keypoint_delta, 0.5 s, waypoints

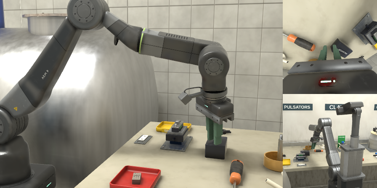R 205 290 900, 9 97 22, -42 -16 89, 20. Camera 367, 0 18 98, 100 0 0

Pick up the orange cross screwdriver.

R554517505474489401437506367
